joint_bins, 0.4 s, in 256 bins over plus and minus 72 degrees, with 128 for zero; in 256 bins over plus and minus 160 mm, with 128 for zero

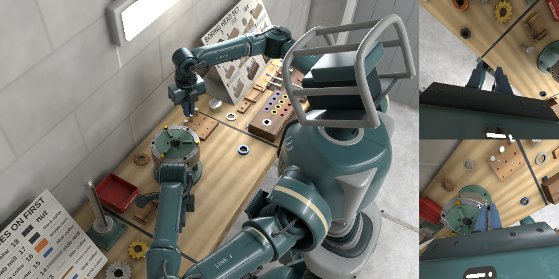R joints 91 23 -87 80 -89 94 -96, 518 -88 198, -2 0 -100, -45 -89 1, 7. L joints 118 73 -115 136 -83 86 92, 313 270 199, 0 0 -100, 52 -85 0, 30. Torso joints 389. Base. Camera -70 725 1219, 35 -55 -76, -85 -53 0

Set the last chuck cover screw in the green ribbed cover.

128 115 128 123 126 127 61 1 128 128 128 128 128 128 128 69 128 128 128 128
